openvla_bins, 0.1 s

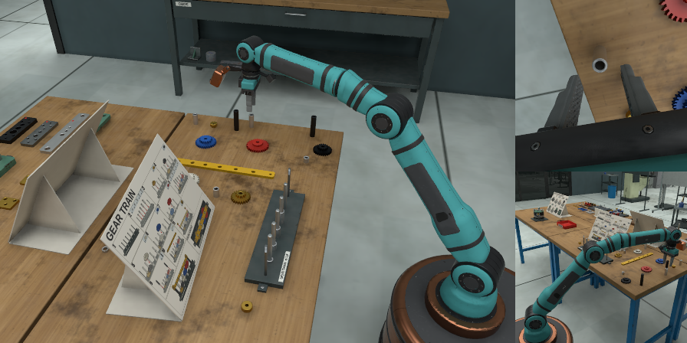R -25 -256 1792, -1 80 60, -23 58 -78, 44. Base. Camera 1818, 0 -80 -60

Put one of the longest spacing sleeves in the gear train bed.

128 134 133 129 127 126 101 128 128 128
